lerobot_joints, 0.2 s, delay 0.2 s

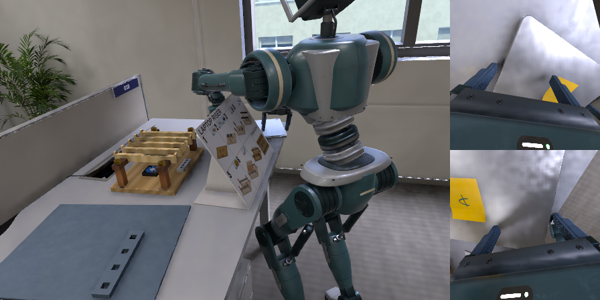R joints 68 34 -89 100 -108 73 -101, 438 -82 23, 3 17 -99, -20 -96 -17, 110. L joints 82 14 -105 49 106 -69 19, 591 106 30, -4 -17 -98, -20 -96 17, 110. Torso joints 346. Base. Camera -756 716 605, 83 -36 -43, -44 -89 -9
{"right_j1.pos": 68.5, "right_j2.pos": 33.6, "right_j3.pos": -88.8, "right_j4.pos": 100.1, "right_j5.pos": -107.7, "right_j6.pos": 73.0, "right_j7.pos": -100.8, "right_grip.pos": 100, "left_j1.pos": 82.3, "left_j2.pos": 14.4, "left_j3.pos": -105.5, "left_j4.pos": 48.9, "left_j5.pos": 105.9, "left_j6.pos": -68.5, "left_j7.pos": 19.2, "left_grip.pos": 100, "t1.pos": 346.0, "forward.pos": 0.0, "left.pos": 0.0, "turn_left.pos": 0.0}

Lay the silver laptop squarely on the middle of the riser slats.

{"right_j1.pos": 68.1, "right_j2.pos": 31.7, "right_j3.pos": -88.9, "right_j4.pos": 97.8, "right_j5.pos": -107.6, "right_j6.pos": 72.6, "right_j7.pos": -101.2, "right_grip.pos": 100, "left_j1.pos": 81.8, "left_j2.pos": 13.6, "left_j3.pos": -105.4, "left_j4.pos": 49.2, "left_j5.pos": 105.3, "left_j6.pos": -67.9, "left_j7.pos": 20.3, "left_grip.pos": 100, "t1.pos": 345.6, "forward.pos": -0.1, "left.pos": -0.1, "turn_left.pos": 0.0}
